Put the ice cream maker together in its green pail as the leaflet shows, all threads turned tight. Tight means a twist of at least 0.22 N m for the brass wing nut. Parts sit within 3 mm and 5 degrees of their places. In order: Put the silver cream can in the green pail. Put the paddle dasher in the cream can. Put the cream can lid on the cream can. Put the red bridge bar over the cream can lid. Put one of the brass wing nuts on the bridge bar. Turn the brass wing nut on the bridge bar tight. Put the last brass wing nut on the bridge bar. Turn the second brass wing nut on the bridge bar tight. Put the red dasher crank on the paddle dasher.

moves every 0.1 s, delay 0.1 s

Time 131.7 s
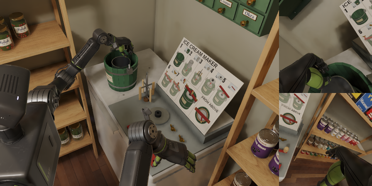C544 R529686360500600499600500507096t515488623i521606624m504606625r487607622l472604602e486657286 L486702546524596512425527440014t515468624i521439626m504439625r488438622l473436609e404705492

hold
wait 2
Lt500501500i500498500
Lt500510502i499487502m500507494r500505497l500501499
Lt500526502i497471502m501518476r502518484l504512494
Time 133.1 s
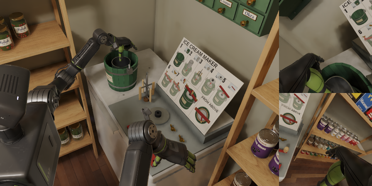C544 R529686360500600499600500507096t515488623i521606624m504606625r487607622l472604602e486657286 L486702546524596512425526440070t515511623i515396624m506457575r490460567l479462561e404705492

L507470485499501502500t500486500i500514500
L516468468498503505500t500488500i500512500
L524473454498505506500t500486500i500513500e503460512
L528480447498505507500t500486500i500513500e499452511
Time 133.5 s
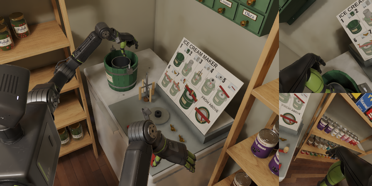C544 R529686360500600499600500507096t515488623i521606624m504606625r487607622l472604602e486657286 L491690537520598509422522442041t515492624i515415625m506457575r490460566l479461560e405696495

L527488447497505507500t500497500i500503500e495438509
L524493451497505507500t501487498i501513498m500500498r500500498l500500498
L523497453497505507500t500498500i500504500m500500499r501500500l500500499e501414495
L524499452496504506500t500498500e515425487
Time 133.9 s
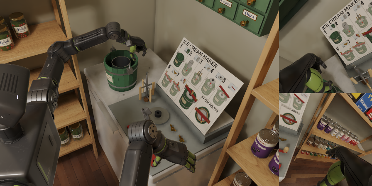C544 R529686360500600499600500507096t515488623i521606624m504606625r487607622l472604602e486657286 L502687515509599505416510447021t515479624i516429624m506457573r490460565l478461559e404668499

L526500452496505506500t500494499i500507499r500501500
L520503463497504504500t501480496i502520495m500500497r500500497l501500498
L512506476498503502500t500502501i500497501m500500501r499500500l500500501
L505503489r500500501l500500501
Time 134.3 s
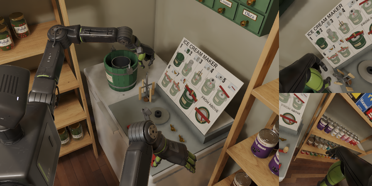C544 R530686360500600499600501507096t515488623i521606624m504606625r487607622l472604602e486657286 L511689498500600501413500451003t516467622i517441622m506457572r490460564l479461558e412643493

hold
hold
Lt500501500
L499501498t500491500i500506500
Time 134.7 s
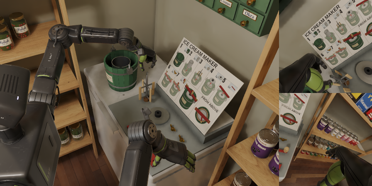C544 R529685360500600499600500507096t515488623i521606624m504606625r487607622l472604602e486657286 L512689497500600500412500452022t515480625i515427626m506457574r490460566l478461559e413642493

L498510499t500493500
L497518500t500494500i500507500
L497521500t500495500i500507500
L498517500t500495500i500507500
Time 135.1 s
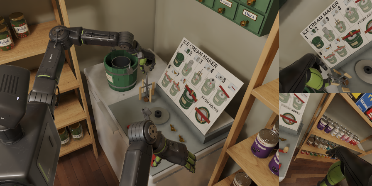C544 R529686360500600499600501507096t515488623i521606624m504606625r487607622l472604602e486657286 L512695497500600500412500452012t515472625i516434626m506457574r490460566l478461559e413644494

L499509499t500495500i500507500
Lt500495500i501507500
Lt500495500i501507500
Lt500494499i501507499
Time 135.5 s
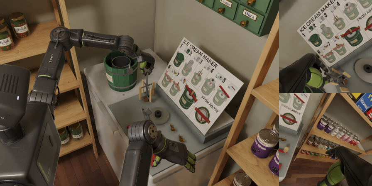C544 R529686360500600499600500507096t515488623i521606624m504606625r487607622l472604602e486657286 L512699497500600500412500452000t515465625i516443626m506457574r490460566l478461559e413646494

hold
Lt500493498i501508497m500500499
Lt501488496i502513495m500500497r500500497l501500497
Lt502483494i503517493
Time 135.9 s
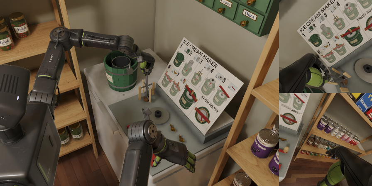C544 R529686360500600499600500507096t515488623i521606624m504606625r487607622l472604602e486657286 L512699497500600500412500452000t515464625i516445626m506457574r490460566l478461559e413646494

Lm500500497r500500497
Li503517493m500500497r500500497l501500498
Lm500500497l501500498
Lm500500497r500500497l500500498
